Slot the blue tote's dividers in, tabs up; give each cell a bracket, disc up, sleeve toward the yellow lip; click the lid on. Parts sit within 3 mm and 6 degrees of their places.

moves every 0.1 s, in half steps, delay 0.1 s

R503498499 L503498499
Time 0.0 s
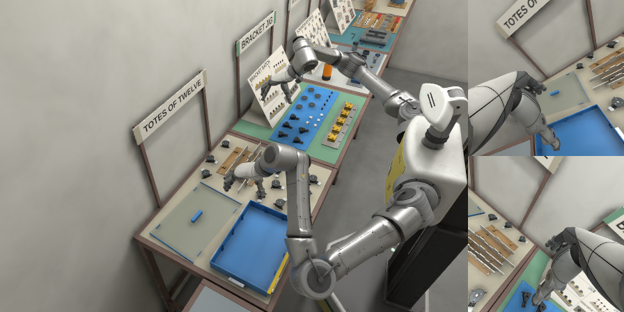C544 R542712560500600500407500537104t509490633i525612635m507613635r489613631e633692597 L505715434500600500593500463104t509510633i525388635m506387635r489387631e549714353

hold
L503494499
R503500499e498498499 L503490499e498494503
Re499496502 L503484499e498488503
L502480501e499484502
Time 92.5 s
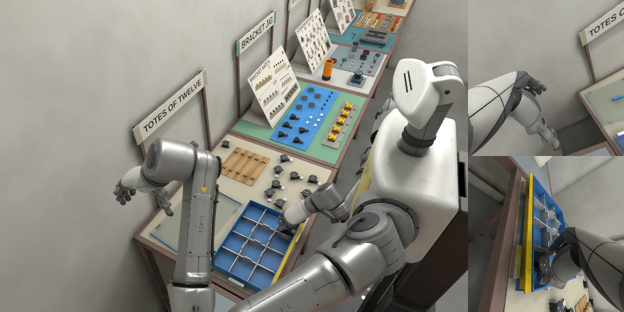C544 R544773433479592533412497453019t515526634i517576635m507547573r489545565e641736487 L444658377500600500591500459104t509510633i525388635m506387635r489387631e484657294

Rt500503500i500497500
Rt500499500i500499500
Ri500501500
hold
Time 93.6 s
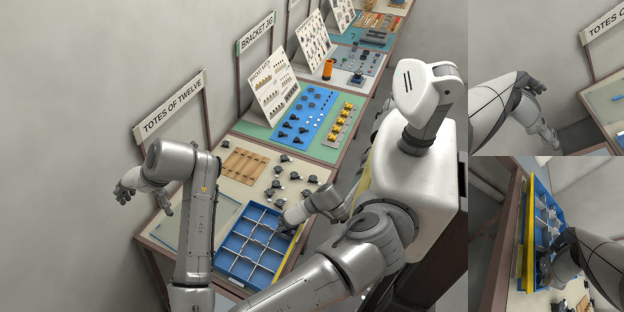C544 R544773433479592533412496453024t514523634i516580635m507547575r489545567e641736487 L444658377500600500591500459104t509510633i525388635m506387635r489387631e484657294

hold
Rt500497500
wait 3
R503478502
R506454506t499496500i500501500
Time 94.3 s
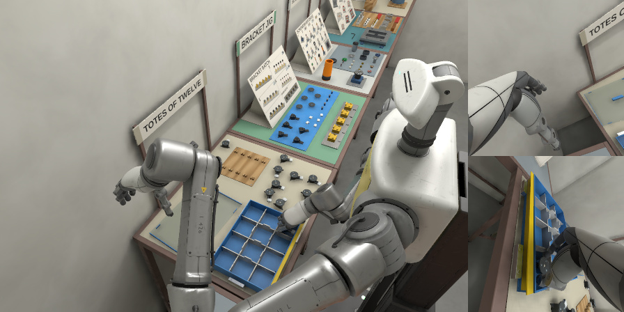C544 R544772433479592533412497453026t514521634i516580635m507547577r489544568e640736487 L444658377500600500591500459104t509510633i525388635m506387635r489387631e484657294

R516440524500502500500i500503500m500500501r500500502
R531444549500504500500m500500502r500499502e522474541
R550466581500508500500m500500503r500499503e557448564
R564486608500512500500t500501500e587422577
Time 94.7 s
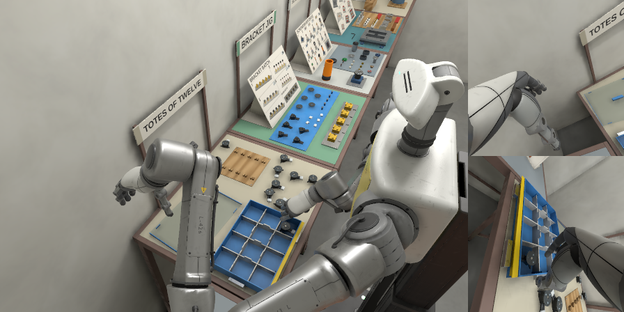C544 R550761443480592533410496456030t513518634i516583635m507547579r489543570e646730495 L444658377500600500591500459104t509510633i525388635m506387635r489387631e484657294

R570498616500512500500e601402576
R570500616502512501500e601392569
R570500616502512501500e594380561
R570500616502512501500e586372551
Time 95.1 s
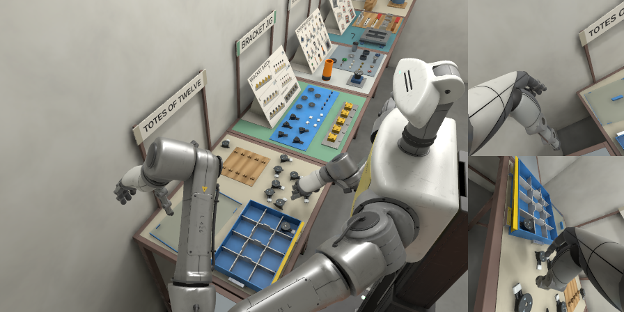C544 R565761467483592535407496464029t513519634i516583635m507547580r489543571e667707509 L444658377500600500591500459104t509510633i525388635m506387635r489387631e484657294

R570500614499512502500e577368539
R568504613499512502500t500499500
R562518600502510501500
R550534581503510499500
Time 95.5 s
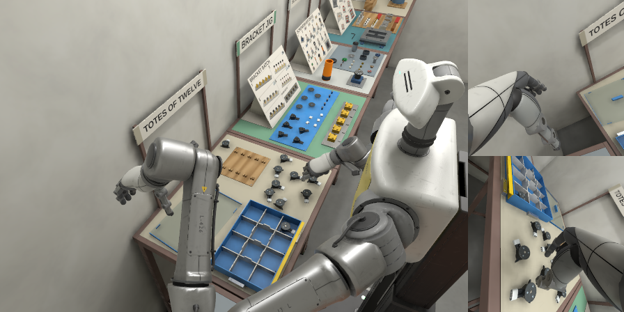C544 R578763490485592535404495471030t513519634i516583635m507547580r489543571e682682515 L444658377500600500591500459104t509510633i525388635m506387635r489387631e484657295

R530542548
R512540519
R503526502
hold
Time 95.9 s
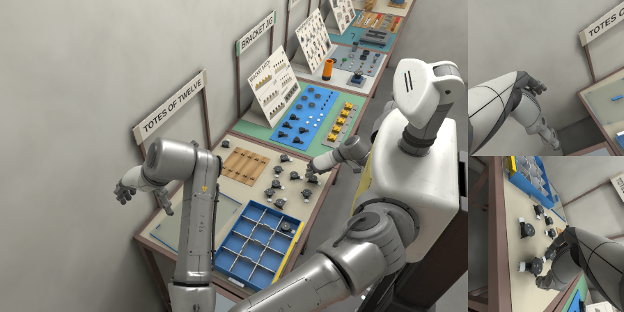C544 R582770497486592536404496474030t513518634i516583635m507547580r489543571e685683511 L444658377500600500591500459104t509510633i525388635m506387635r489387631e484657295

hold
hold
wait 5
R499500497
hold
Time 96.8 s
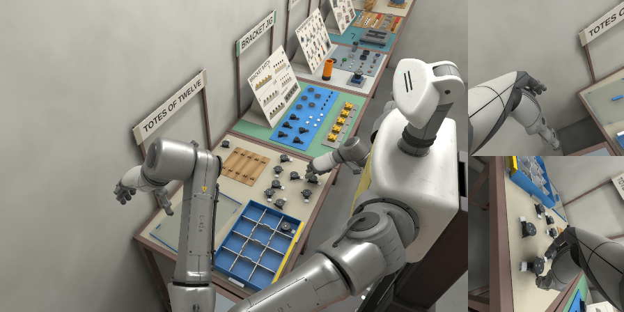C544 R582770497486592536404496474030t513518634i516583635m507547580r489543571e685684511 L444658377500600500591500459104t509510633i525388635m506387635r489387631e484657295

R501498498
hold
hold
R503508499t500502500i500498500
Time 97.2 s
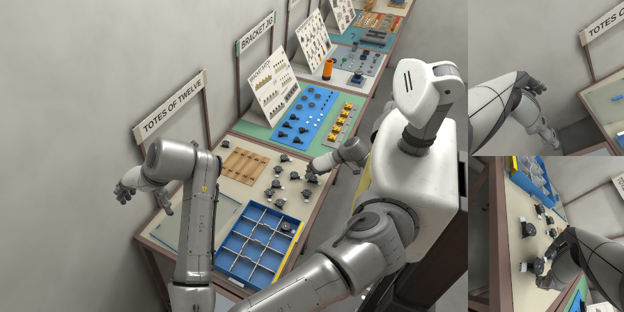C544 R582770497486592536404496474030t513518634i516583635m507547580r489543571e685684511 L444658377500600500591500459104t509510633i525388635m506387635r489387631e484657295

R503516499502500501500t500504500i500496500
R501518498t500506499i500495499m500500497r500500497
R501514498t500501500i500499500m500500501r500501500
R501508498i500502500r500500501
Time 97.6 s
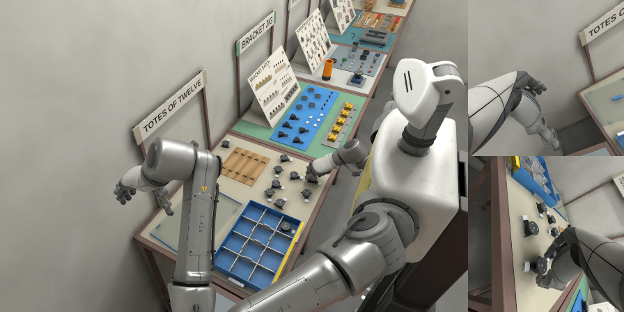C544 R582774497486592537404496474024t514523634i516578635m507547578r489543570e686687509 L444658377500600500591500459104t509510633i525388635m506387635r489387631e484657295

hold
hold
Rt500502500i500498500
Rt501505500i500496500
Rt501505500i500496500
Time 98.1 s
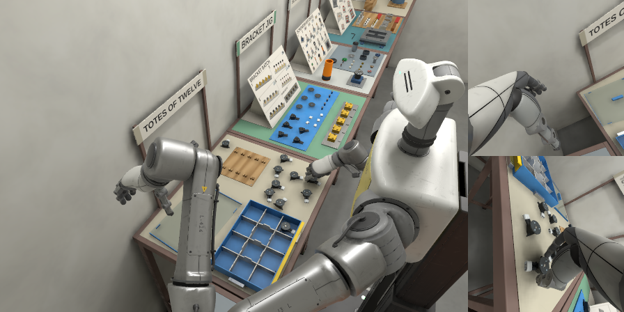C544 R582774497486592537404496474023t514523634i516579635m507547581r489543571e686687509 L444658377500600500591500459104t509510633i525388635m506387635r489387631e484657295

Rt501505500i500496500
Rt500499500i500499500
Rt500503499i500496499m500500499r500500499
Rt500504499i500495499m500500497r500500497
Rt500506499m500500496
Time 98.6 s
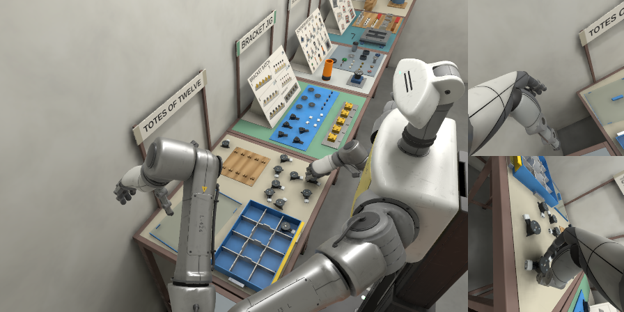C544 R582774497486592537404496474020t514525634i516577635m507547580r489543571e686687509 L444658377500600500591500459104t509510633i525388635m506387635r489387631e484657295

Rt500505499r500500497
Rt500505499m500500497r500500497
Rt500504499m500500497
R501496498t500504499m500500497r500501498
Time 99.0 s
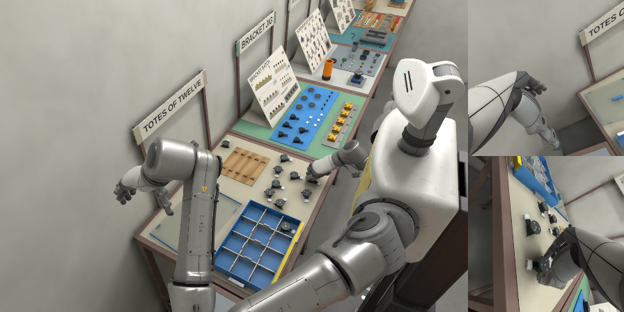C544 R582774497486592537404496474019t515526634i516577635m507547575r489543566e686687509 L444658377500600500591500459104t509510633i525388635m506387635r489387631e484657295

R501476498
R499452497e494462526
R491434488500498500500e485454537
R475428471500496500500e469470540
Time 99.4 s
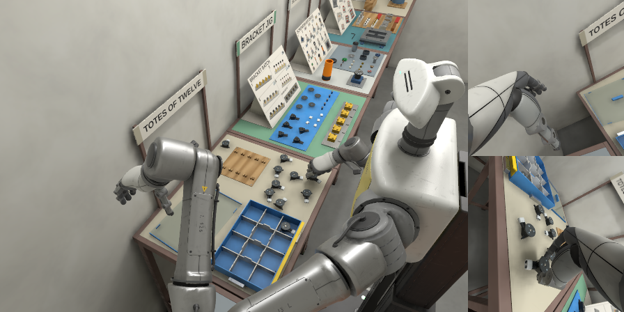C544 R581766496486592537404496473019t515526634i516577635m507547573r489544565e684681513 L444658377500600500591500459104t509510633i525388635m506387635r489387631e484657295

R445450444500494500500e448530529
R421480418500492500500e425592513
R409496406500490500500e406624498
R407496403499490502500t499504500r500501499e394628486
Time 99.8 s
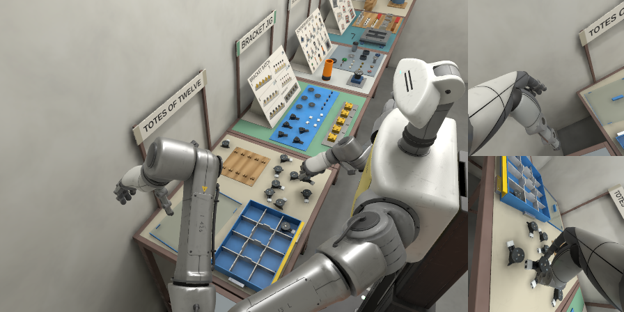C544 R566760481484592536405496468019t515526634i516577635m507547573r489544565e670696516 L444658377500600500591500459104t509510633i525388635m506387635r489387631e484657295

R407496403499490502500t499504500e385622474
R407498403498490499500t499504499
R407498403498488499500t499505499i501495499
R410498405498488499500t499505499
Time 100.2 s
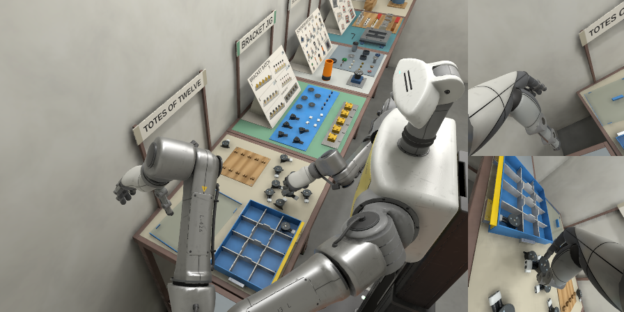C544 R546760461481592535408496461019t515526634i516577635m507547573r489545564e646720509 L444658377500600500591500459104t509510633i525388635m506387635r489387631e484657295

R414496409499490502500t499505499
R422498419499492502500t499505499e389552452
R444502441499494502500t499505499
R466506463t499505499
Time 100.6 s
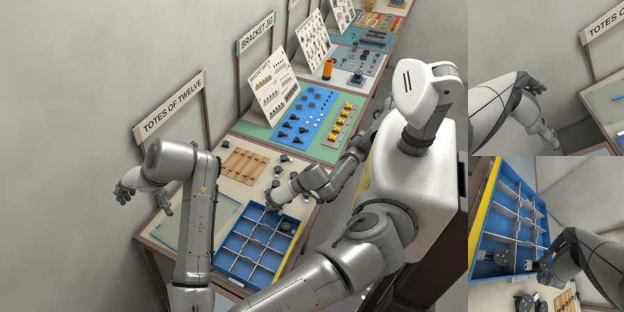C544 R529760444479592534410496456019t515526634i516576635m507547573r489545564e623732498 L444658377500600500591500459104t509510633i525388635m506387635r489387631e484657294

R488504486498498499500t499505499
R498500496t499505499
Rt499505499
R503500502499500502500t499505499
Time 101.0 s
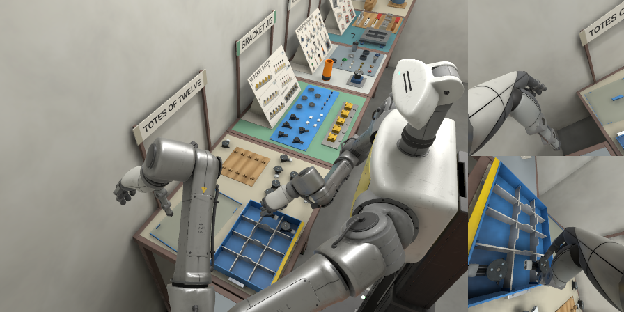C544 R527761442479592533411496455019t515526634i516576635m507547573r489545564e621733497 L444658377500600500591500459104t509510633i525388635m506387635r489387631e484657294

Rt499505499
Rt499505499
R503498499t499505499
Rt499505499
Rt499505499
Rt499505499
Rt499505499
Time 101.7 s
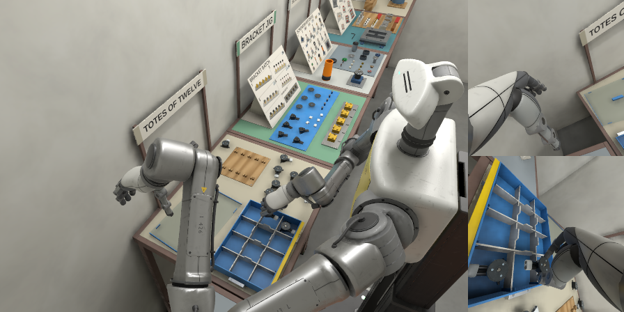C544 R528761442479592533411495455019t515526634i516576635m507547573r489545564e621733497 L444658377500600500591500459104t509510633i525388635m506387635r489387631e484657294

Rt499505499
Rt499505499
R503500502t499505499
Rt499505499
Rt499505499
R502498501t499505499
Rt499505499
R503506502501496498500t499505499
R505518503502492497500t499505499
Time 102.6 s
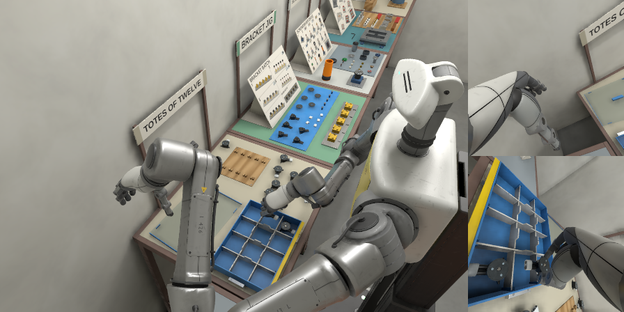C544 R528762442479592533411496454019t515526634i516576635m507547573r489545564e621733497 L444658377500600500591500459104t509510633i525388635m506387635r489387631e484657294

R505530503502492497500t499505499
R503536502t499505499
R502536501500498500500t499505499
R502532501t499505499
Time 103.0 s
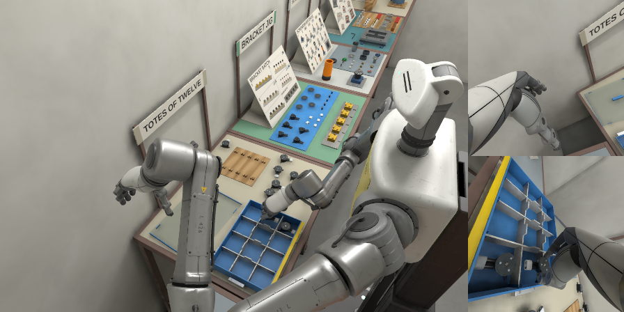C544 R528769443479592533413498451019t515526634i516576635m507547573r489545564e623732498 L444658377500600500591500459104t509510633i525388635m506387635r489387631e484657294

R503524499t499505499
R503516499t499505499
R502510501t499505499
R502506501t499505499
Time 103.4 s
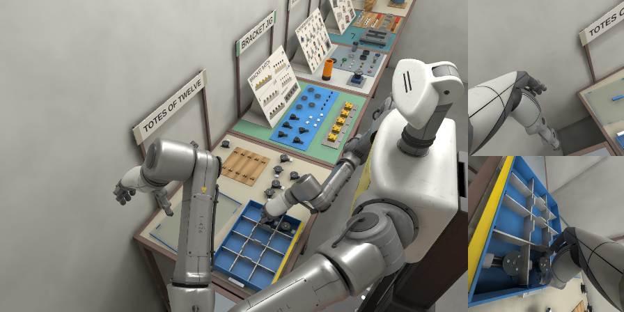C544 R528773443479592533413498451019t515526634i516576635m507547573r489545564e624733497 L444658377500600500591500459104t509510633i525388635m506387635r489387631e484657294

Rt499503500i500498500
Rt500501500i500499500
R502500501t500499500i500501500
hold
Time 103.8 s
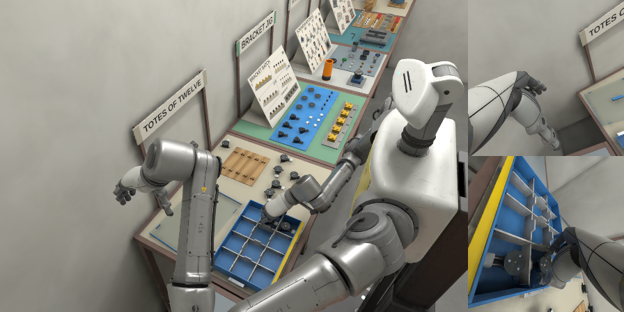C544 R528773443479592533413498451021t514525634i516577635m507547573r489545564e624733497 L444658377500600500591500459104t509510633i525388635m506387635r489387631e484657294

Rt500499500i500501500
Rt500498500i500501500
Ri500501500
hold
Rt500498500
Ri500499500
Rt499497500
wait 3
R503480499
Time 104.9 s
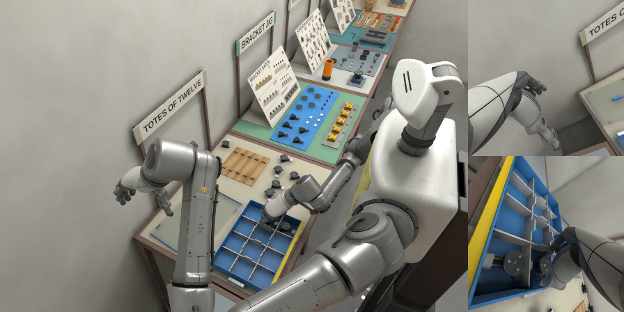C544 R528774443479592533413498451023t514523634i516578635m507547573r489545564e624733497 L444658377500600500591500459104t509510633i525388635m506387635r489387631e484657294

R503460502i500501500
R507442516t499495500i500504500m500500502r500499501e488482528
R512438535t499497500m500500504r500499504
R519456570501500503500i500503500m500500505r500499505
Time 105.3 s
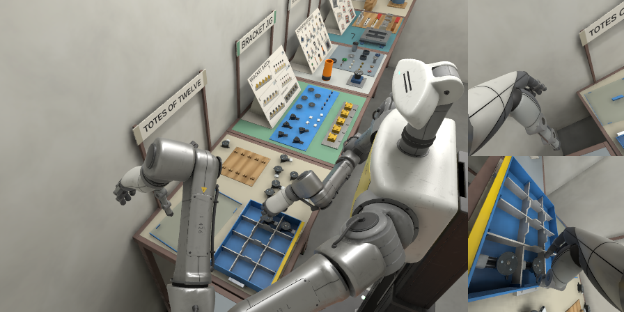C544 R529765445479592533413498451028t514520634i516580635m507547574r489545565e623729502 L444658377500600500591500459104t509510633i525388635m506387635r489387631e484657294

R527484600502500504500m500500504r500499505
R531498616i500501500
R532500619502500504500m500500502
R531500616502500504500r500500501e565410567
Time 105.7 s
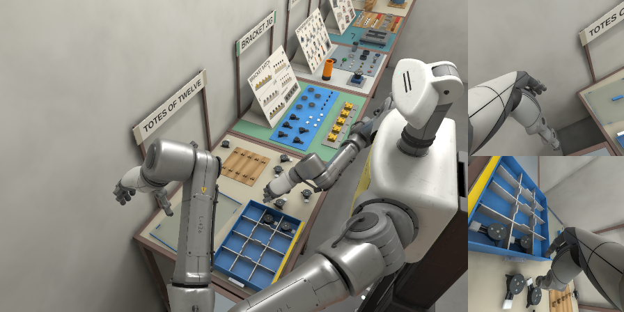C544 R534761465477591534413496451030t513519634i516582635m507547579r489543571e637715516 L444658377500600500591500459104t509510633i525388635m506387635r489387631e484657294

R530504613503500502500e558410555
R524520593503500502500
R519538570
R513544538
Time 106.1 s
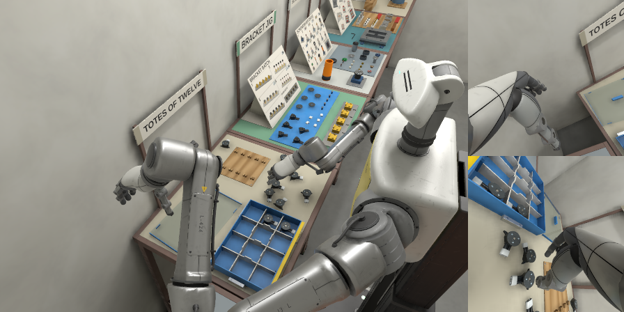C544 R539764487475590535413496450030t513519634i516583635m507547580r489543571e648701524 L444658377500600500591500459104t509510633i525388635m506387635r489387631e484657294

R506534513
R502520501
hold
hold
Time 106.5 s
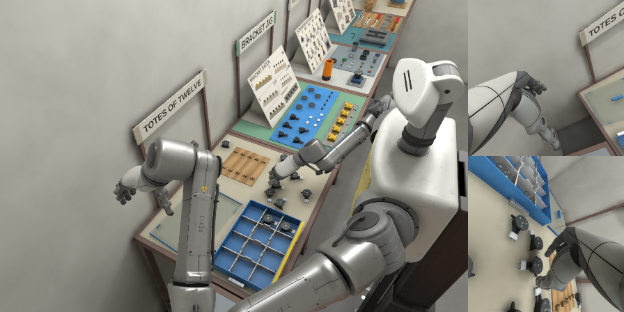C544 R540770490475590536413496450030t513519634i516583635m507547580r489543571e649703522 L444658377500600500591500459104t509510633i525388635m506387635r489387631e484657294

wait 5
R501498498
hold
R501498498
R501498498
hold
hold
R501508498t500502500i500499500
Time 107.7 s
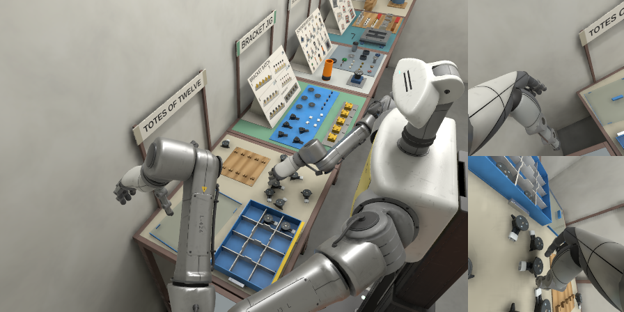C544 R540770490475590536413496450030t513519634i516583635m507547580r489543571e649703522 L444658377500600500591500459104t509510633i525388635m506387635r489387631e484657294

R501518498500498500500t500503500i500497500
R503520499t500505500i500495500m500500497r500500497
R503514499t500501500i500500501m499500500r499500500
R503508499t500499500i500501500r500500501
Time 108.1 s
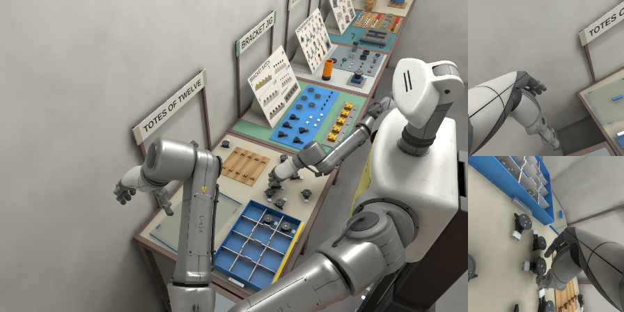C544 R540774490475590536414496450024t514522634i516579635m507547579r489544570e649705521 L444658377500600500591500459104t509510633i525388635m506387635r489387631e484657294

Rm500500502
hold
Rt500502500i500498500
Rt501505500i500496500
Rt501505500i500496500
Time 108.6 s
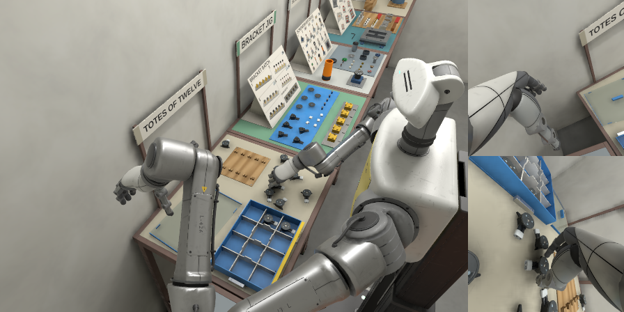C544 R540774490475590536414496450025t514522634i516580635m507547580r489544571e649705520 L444658377500600500591500459104t509510633i525388635m506387635r489387631e484657294

Rt501505500i500496500
Rt501504500i500496500
Rt500502500i500497500m500500499
Rt500504499i500495499m500500497r500500497
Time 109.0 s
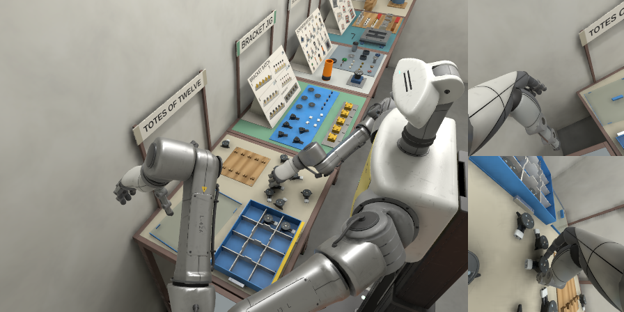C544 R540774490475590536414496450020t514526634i516577636m507547580r489544571e649705520 L444658377500600500591500459104t509510633i525388635m506387635r489387631e484657294

Rt500504499m500500496
Rt500506499i500494499r500500497
Rt500506499m500500497r500500497
Rt500506499m500500497r500500497
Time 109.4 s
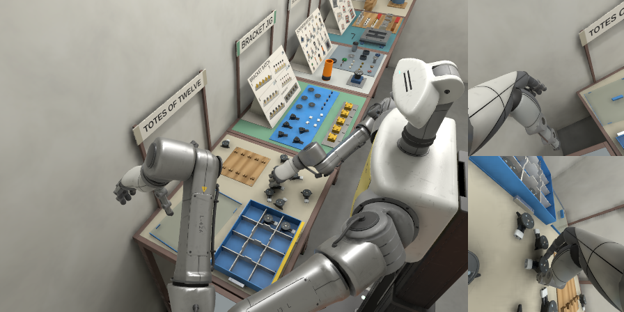C544 R540774490475590536414496450019t515526634i516576635m507547576r489544568e649705520 L444658377500600500591500459104t509510633i525388635m506387635r489387631e484657294

R501494498t500506499i501494499r500501497
R501476498
R499454497
R491434488
